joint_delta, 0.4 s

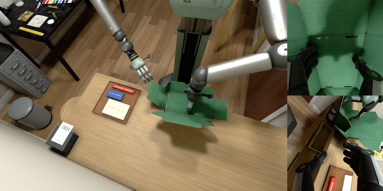R joints 40 82 -103 123 10 0 60, 359 -215 889, 47 65 -60, 57 30 77, 43, tips 0 -31 145, 23 29 147, 0 29 147, -23 29 147. L joints 80 20 -115 100 -63 -14 -17, 431 75 839, -1 -1 -100, 100 -8 0, 96, tips 0 56 145, 23 -58 146, 0 -58 146, -23 -56 147. Torso joints 835. Base. Camera 915 12 1774, -43 -22 -88, -29 95 -9

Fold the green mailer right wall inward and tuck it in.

R565484479499417479759499t500500500i500500499m500500500r500500500 L489497491493513485488507t500505500i500504501m500499500r500486498 T498 B500500500
